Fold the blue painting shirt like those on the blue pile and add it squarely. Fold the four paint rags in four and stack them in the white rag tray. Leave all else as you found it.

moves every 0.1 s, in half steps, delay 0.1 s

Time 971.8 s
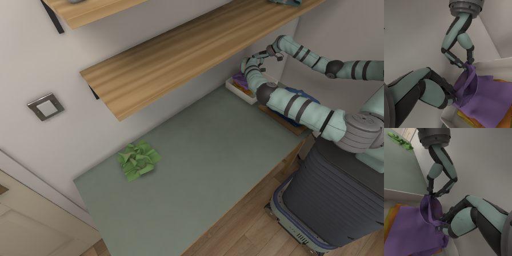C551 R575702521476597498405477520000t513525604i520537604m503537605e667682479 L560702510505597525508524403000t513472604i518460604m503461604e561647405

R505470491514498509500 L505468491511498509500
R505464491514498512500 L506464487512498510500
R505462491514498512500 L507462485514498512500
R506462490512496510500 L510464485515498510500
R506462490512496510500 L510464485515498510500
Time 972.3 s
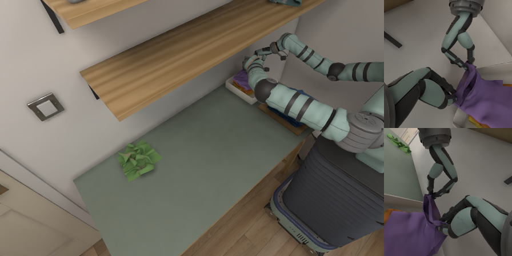C551 R576693520467594510407466514000t513525604i520537604m503537605e671686478 L561693508495593536507536407000t513472604i518460604m503461604e556640400

R506462490514498512500 L510462485514498512500
R507460488514498512500 L512460486514496512500
R509460489514496512500 L512458486514496512500
R510460488512494510500 L513458485512494510500e490506487
R512458486512492510500 L515458482512492510500e492502488
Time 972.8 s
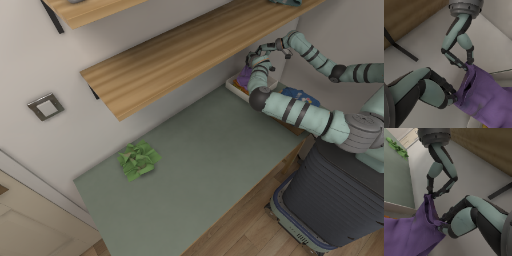C551 R578683518456588520411455506000t513525604i520537604m503537605e674688479 L563682505483587547506548413000t513472604i518460604m503461604e552643393

R514456483512490510500 L518456479512492510500
R515456482512490510500 L521454475512492510500
R517456480511492512500 L525456474512490510500
R518456479511492512500 L523456472511490512500
R519458477509490511500e507504501 L523458472511492512500
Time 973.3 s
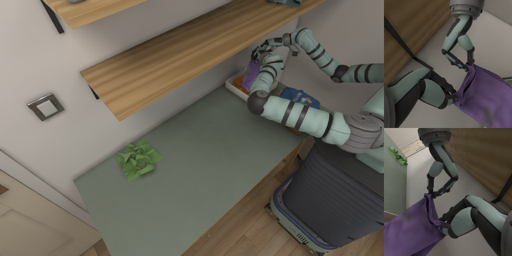C551 R581671513446580525417445493000t513525604i520537604m503537605e678690480 L569670499470578554508559419000t513472604i518460604m503461604e549644390

R521458475509490511500 L524460471511492509500
R519460474509490508500 L526462469508490509500
R520460473508490506500 L524462468506490508500e503490505
R522462471506490508500 L526464469505490507500e502488504
R519466471505490507500 L524470468503490505500e503494505
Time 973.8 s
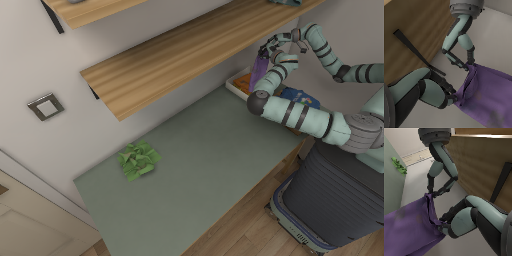C551 R587661506437573526422440481000t513526604i520537604m503537605e682691481 L575660491459571557510565425000t513472604i518460604m503461604e549642389

R516472474503490505500 L520474473503492505500e503498505
R512478479502492504500 L515480479505494504500e503498505
R509486486 L510488488e503500505
L505494494
R503496497502500501500
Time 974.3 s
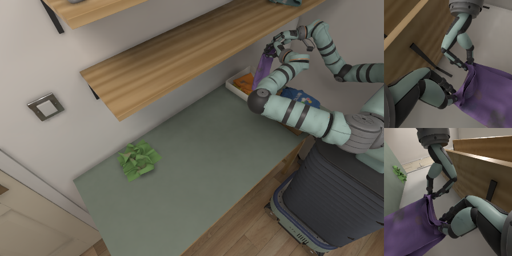C551 R589656502433571524425438476000t513526604i520537604m503537605e683690482 L578656487455569557511567427000t513472604i518460604m503461604e549641390

hold
hold
hold
hold
hold
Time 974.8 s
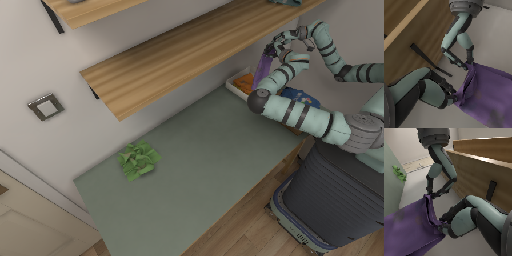C551 R589656502433570524426438475000t513526604i520537604m503537605e683691482 L578656487455569557511567427000t513472604i518460604m503461604e549641390

hold
hold
hold
hold
hold
